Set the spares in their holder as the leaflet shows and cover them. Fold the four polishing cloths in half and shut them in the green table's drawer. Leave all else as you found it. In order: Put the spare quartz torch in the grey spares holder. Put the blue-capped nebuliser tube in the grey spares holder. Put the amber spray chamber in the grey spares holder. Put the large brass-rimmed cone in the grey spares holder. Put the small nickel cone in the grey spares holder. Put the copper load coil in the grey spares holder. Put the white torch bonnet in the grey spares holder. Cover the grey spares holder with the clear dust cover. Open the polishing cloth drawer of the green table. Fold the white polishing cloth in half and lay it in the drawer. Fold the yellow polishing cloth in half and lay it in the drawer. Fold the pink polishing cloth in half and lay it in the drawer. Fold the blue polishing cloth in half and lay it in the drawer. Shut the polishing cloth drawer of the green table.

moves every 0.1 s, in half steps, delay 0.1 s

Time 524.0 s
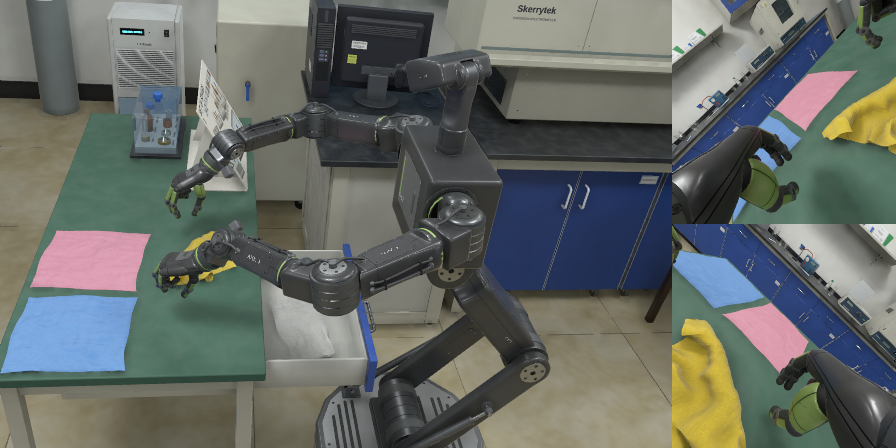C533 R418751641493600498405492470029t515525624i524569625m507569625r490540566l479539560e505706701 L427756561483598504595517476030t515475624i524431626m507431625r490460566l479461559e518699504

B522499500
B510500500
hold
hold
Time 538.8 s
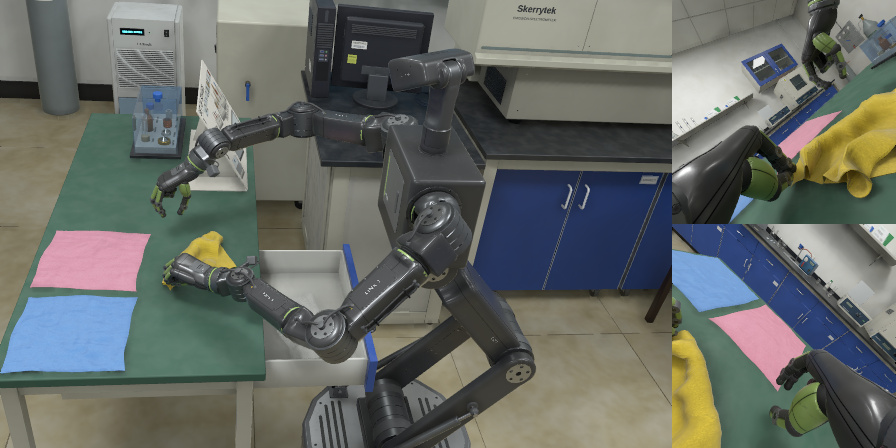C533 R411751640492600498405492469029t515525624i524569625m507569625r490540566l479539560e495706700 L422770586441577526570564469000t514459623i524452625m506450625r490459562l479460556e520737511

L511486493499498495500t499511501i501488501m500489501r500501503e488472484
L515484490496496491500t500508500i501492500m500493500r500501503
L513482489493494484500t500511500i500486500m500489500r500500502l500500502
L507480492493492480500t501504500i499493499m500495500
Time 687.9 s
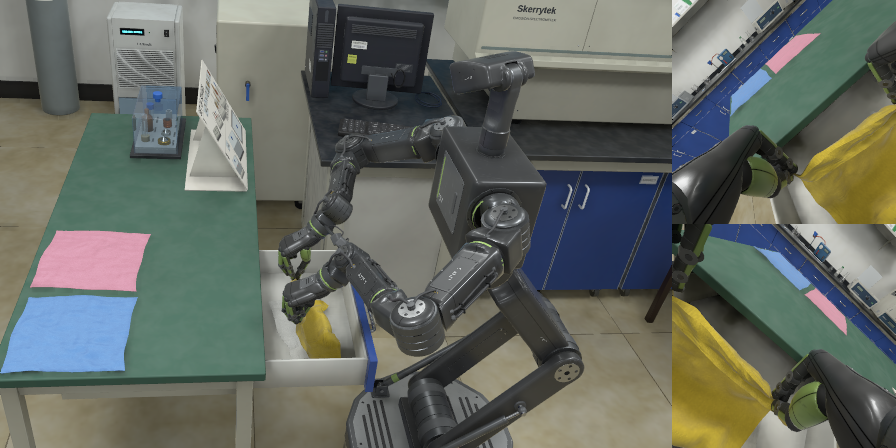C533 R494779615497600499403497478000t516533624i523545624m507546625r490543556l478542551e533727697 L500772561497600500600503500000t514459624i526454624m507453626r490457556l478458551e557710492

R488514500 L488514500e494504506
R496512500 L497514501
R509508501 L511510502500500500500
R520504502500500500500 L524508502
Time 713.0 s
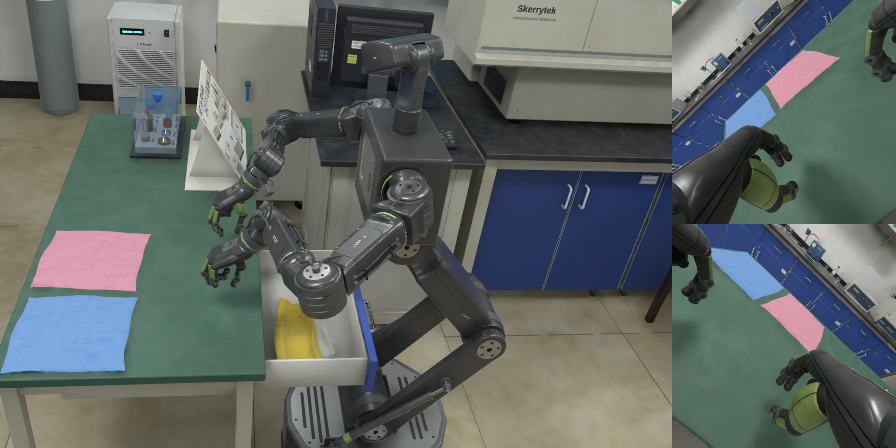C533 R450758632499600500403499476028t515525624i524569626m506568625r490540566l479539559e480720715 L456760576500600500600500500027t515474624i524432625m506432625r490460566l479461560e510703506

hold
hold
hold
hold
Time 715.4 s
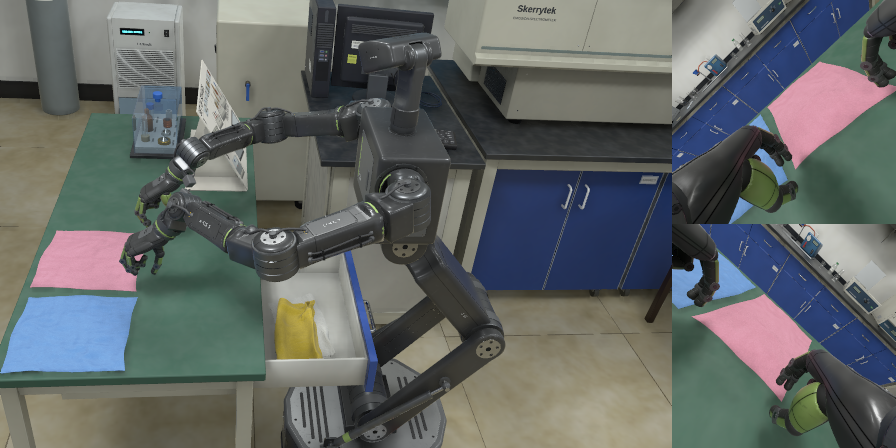C533 R400758637501600500403500476028t515525624i524569626m507569625r490540566l479539559e472714702 L405761583501600500600499501028t515474624i524431625m506431626r490460566l479461560e487704533

R476508502 L469508505
R483504502 L480504502
R493500500 L492500502
R500498500502500501500
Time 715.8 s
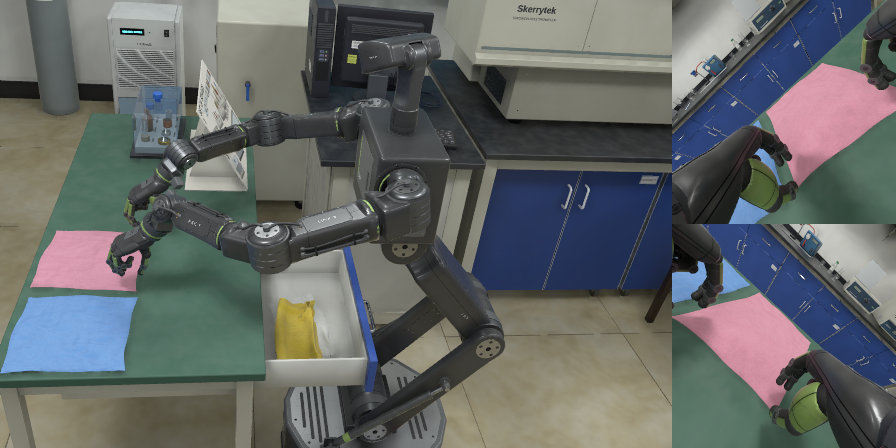C533 R393760637500600500403500476028t515525624i524569626m507569625r490540566l479539559e471714698 L397763585500600500600500501028t515474624i524431625m506431626r490460566l479461560e484705540

hold
R503498499
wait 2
R503498499
R504498498
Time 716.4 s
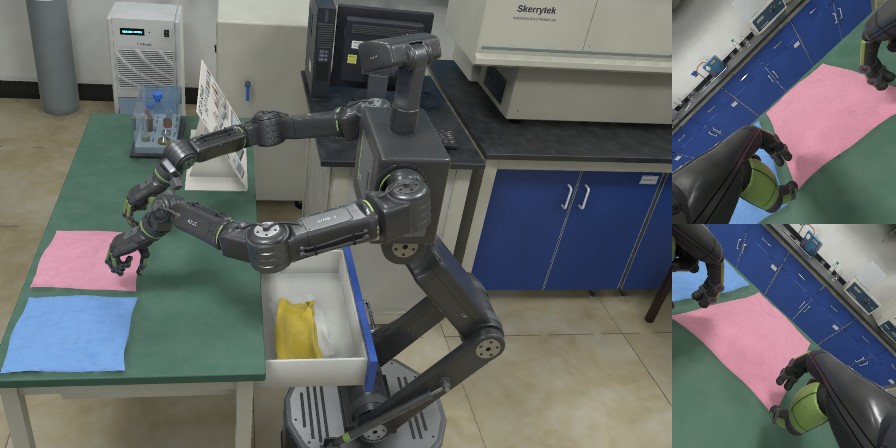C533 R393761637500600500403500476028t515525624i524569626m507569625r490540566l479539559e471714698 L397763585500600500600500501028t515474624i524431625m506431626r490460566l479461560e484705541

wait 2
L503498499
hold
R499500502 L500500500
R495502501 L496504500
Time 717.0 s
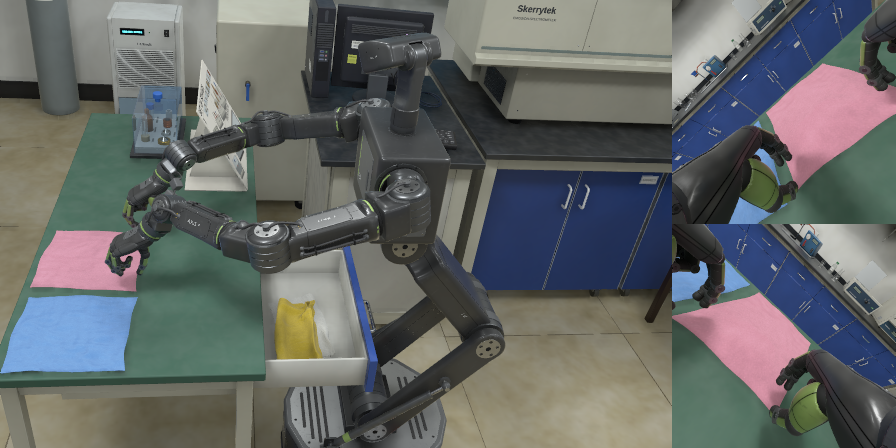C533 R393761637500600500403500476028t515525624i524569626m507569625r490540566l479539559e471715698 L397763585500600500600500501028t515474624i524431625m506431626r490460566l479461560e484705541

R490508501 L490508501
R486512504 L487512502e490504524
R486514504 L489514503e490502524
R490516501 L490516501
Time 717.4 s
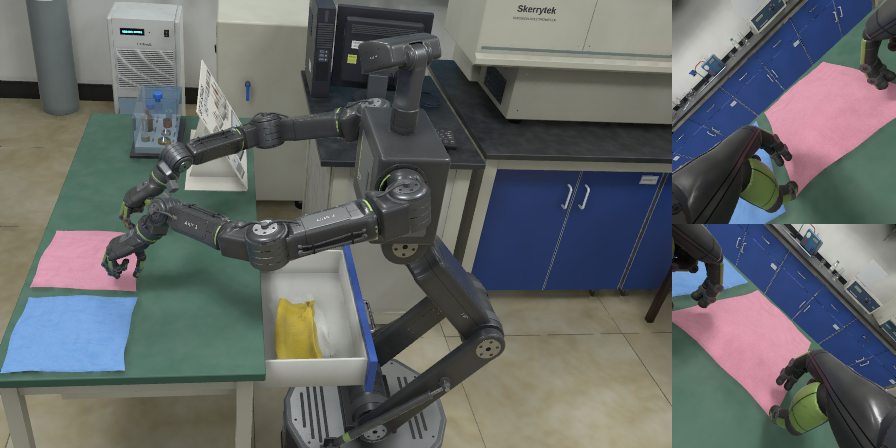C533 R390763637500600500403500476028t515525624i524569626m507569625r490540566l479539559e471715696 L394766585500600500600500501028t515474624i524431625m506431626r490460566l479461560e483706544

R493518500499500502500 L493518500
R496520500 L497520501
R497516498 L498518499
R499514497 L501516498
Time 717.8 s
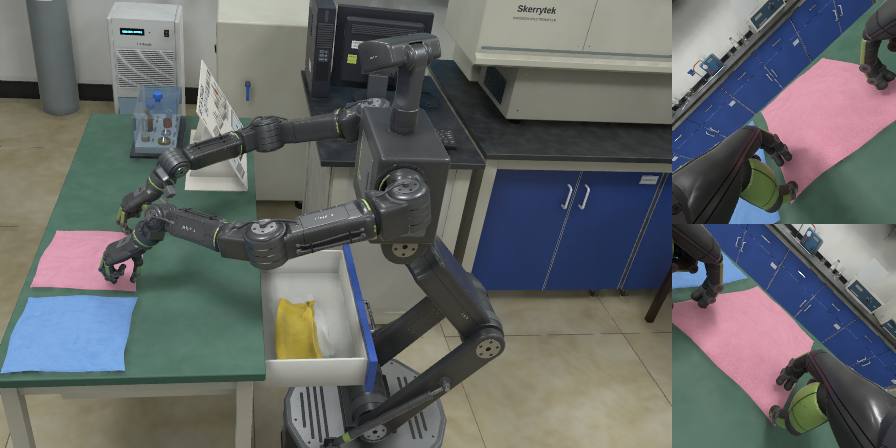C533 R388768637500600500403500476028t515525624i524569626m507569625r490540566l479539559e471717694 L392770585500600500600500501028t515474624i524431625m506431626r490460566l479461560e483708547

R501510498 L503508499
hold
hold
L503498499
hold
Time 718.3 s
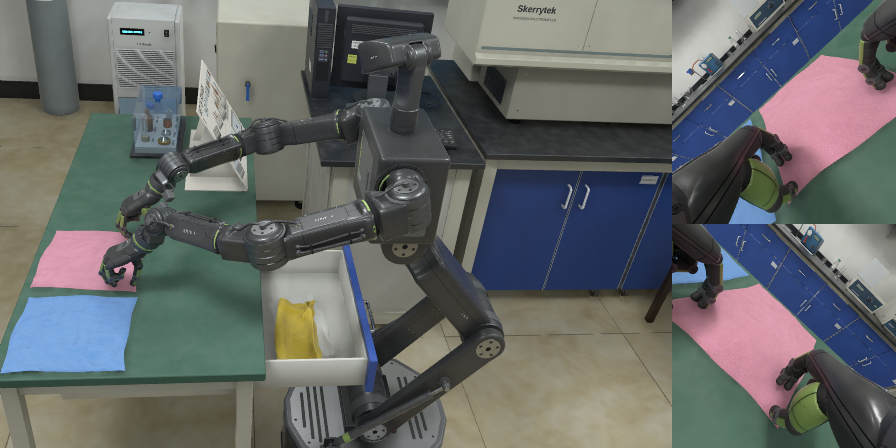C533 R388770637500600500403500476028t515525624i524569626m507569625r490540566l479539559e471718692 L392772585500600500600500501028t515474624i524431625m506431626r490460566l479461560e483709548

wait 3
R504500500 L503500499
R504504500 L503504499
R502504501 L503504499
R502504501 L504504500
Lt501501501
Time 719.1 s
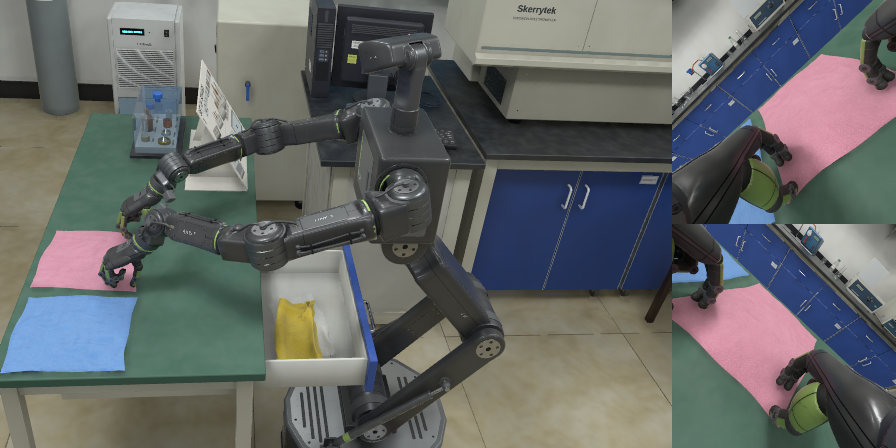C533 R388770637500600500403499476028t515525624i524568626m507569625r490540566l479539559e471718693 L392773585500600500600500501028t515474624i524431625m506431625r490460566l479461560e483710548

R502506501 L502506501
Lm500501500
L503506499t501502500
hold
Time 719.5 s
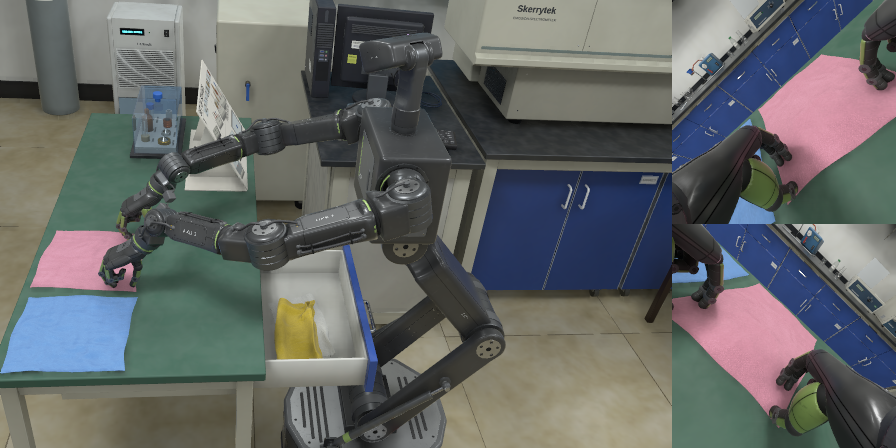C533 R388770637499600500403499476028t515525624i524568625m507569625r490540566l479539559e471718692 L392773585500600500600500501028t514474624i524431625m506431625r490460566l479461560e483710549

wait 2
L504504500501500498500t502502501
R502504501502500497500t500501500i501501500
Rt500506500i500495500m500496500 L503506499500500496500t501497501i500505500m500505500
R502504501502500497500 L502506501t501496500
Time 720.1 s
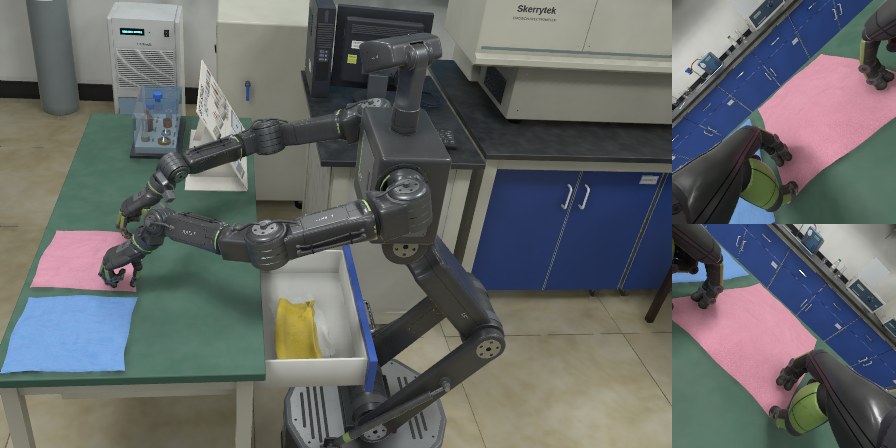C533 R388770637500600500403500475028t515525624i524568625m507569625r490540566l479539559e471718692 L392773585500600500600500501028t514474624i524431625m506431625r490460566l479461560e483710549

R503506499t500505500i500495500m500496500 L502506501499500497500t501494500i500506500m500505500
R503506499t500504500i500494500m500495500 L504506500t500494500i499507500m500506500
R502506501t500504500i500494500 L503506499t500495500i500507500m500506500
R502506501t500504500i500499499m500495500 L503506499t500495500i500502499m500506500
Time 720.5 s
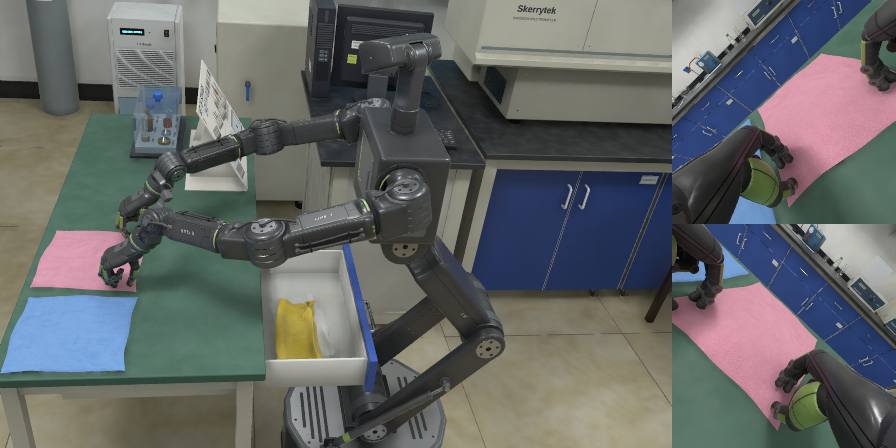C533 R387770637501600500403501475018t515531624i524564626m507563625r490540566l479539559e470717691 L391773585502600500600498501018t515469625i524435626m507437626r490460566l479461560e482709550

R500506500t500505500m500495500 L503506499t500495500m500506500
R500506500t500505500m500495500 L502506501t500495500m500506500
R500506500t500506499m500495500 L500506500t500495500m500501500
R497506501t500502499i500501500m500495500 L500506500t500494499
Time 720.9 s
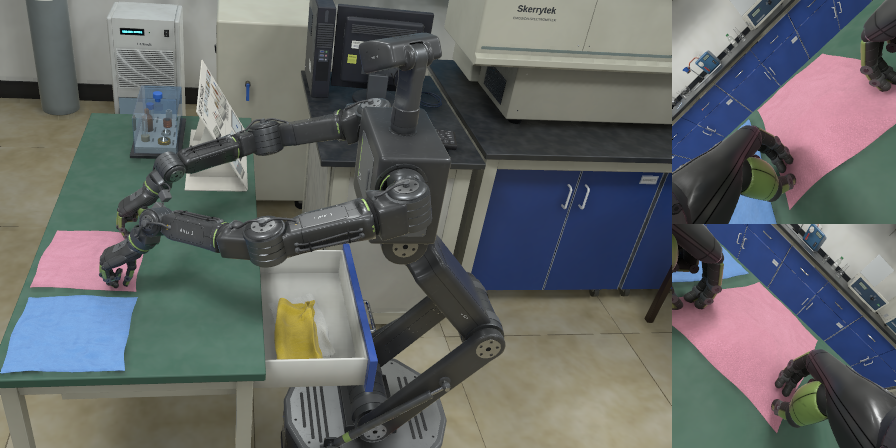C533 R386770637502600500403502475011t515534625i524563625m507558625r490540566l479539559e470717689 L390773585502600500600498501008t515463625i524437625m507443626r490460566l479461560e482709552

Rm500495500 L500506500t499494499
R497504501m500494500 L498504499t500494500m500499500
R497504501i500501501m500494500 L498504499
R499506502m500494500 Lt500495499
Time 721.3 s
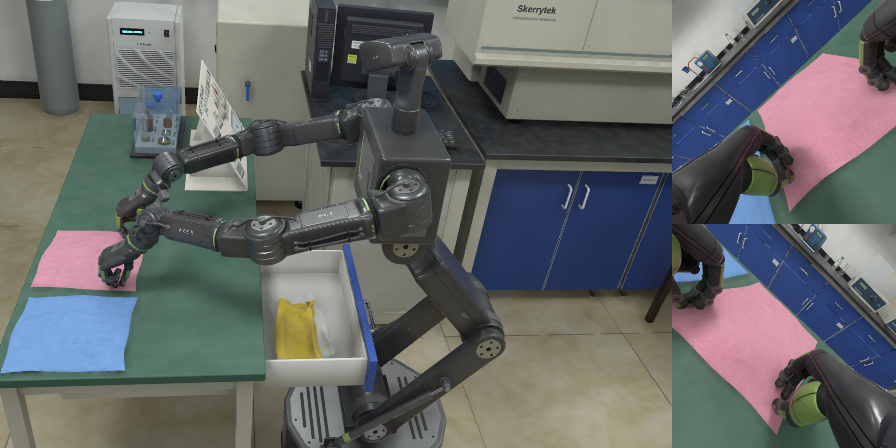C533 R385770637502600501403502475008t515535624i524564625m507552625r490540566l479539559e470717688 L390773585502600500600498501002t515458625i524438625m506444625r490460566l479461560e482710554

R502506501t500507498i499497499m499497498r500500499 L499506497t501494497i499502499m500503499l500500499
Rt501516495i499493498m499494496r500500497l500501498 Lt501484494i499508498m499509497r500500497l500500498
Rt500503501i500495500m500499500r499500500l500500501 L501504498t502476490i498511497m499512495l501500497
Ri500501501m500501501r500500501l500500501 Li499509498r500500497
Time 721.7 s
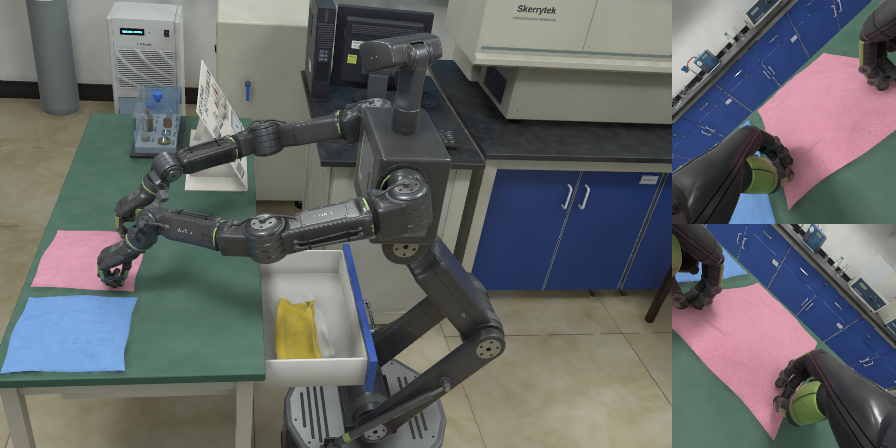C533 R385770637501600501403502475002t515539623i524564625m506548625r490540566l479539559e470717687 L389773585502600500600498501000t515457625i524439625m507445625r490460566l478461559e481710555

Rt499501501 Lr500500497l501499497
Rt499506500i500503500 L503502499r500500497
Lr500500497l500500498
Rt499506499 Lr500500497l500500498
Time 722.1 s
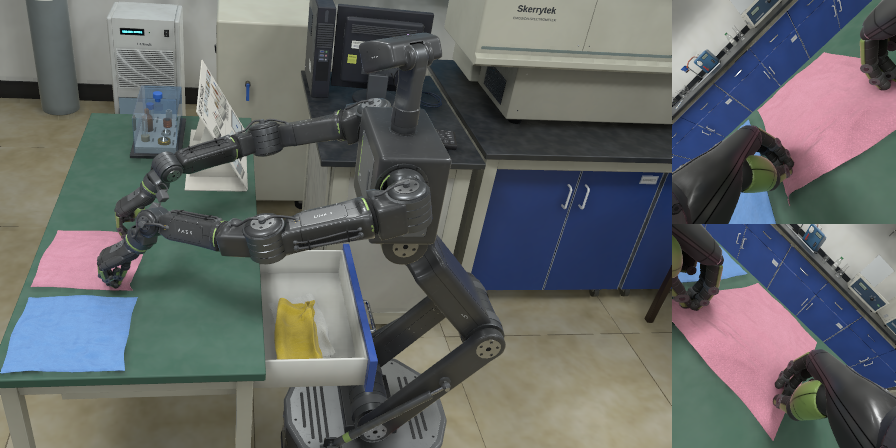C533 R385770637501600500403501475000t516541625i524563625m506549626r490540566l478539560e470717687 L389773585502600500600498501000t516451623i524444624m506448624r490460561l479460555e481710555

Rt500508497i499495499m499495498r500500499l501500499 Ll500500498
Rt501516493i499491498m499491496r500500497l501500497 Lr500499498l500499498
Rt501521490i498489497m499488494 Lr500499498l500499498
Rm499489494r500500497l501500497
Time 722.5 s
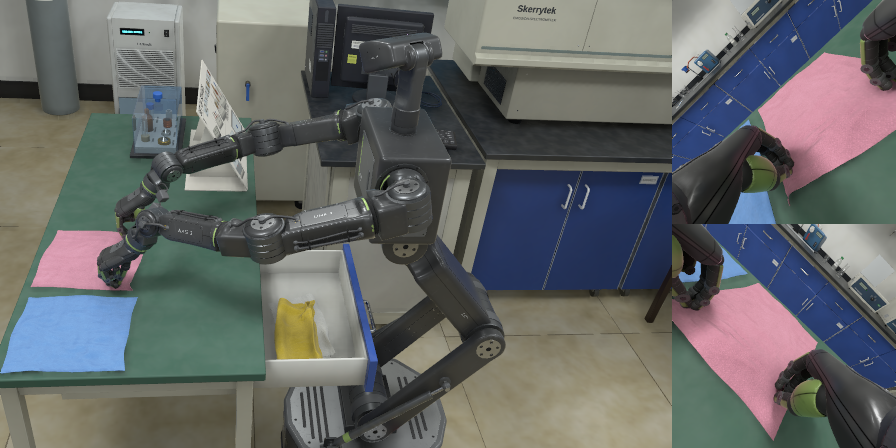C533 R385770637502600500403502475000t517546624i523559625m506549625r490540565l479539558e470717687 L389773585502600500600498501000t516451623i524444624m506448624r490460558l479460553e481710554

R503500502r500500497l501500497 L503500499r499499499
R503498502m501498498r500500497 L503496499l500499499
R503494502r500500497l500500498 L504490500499500502500r499499499
R503490502499502502500t501512494l500500498 L504486500
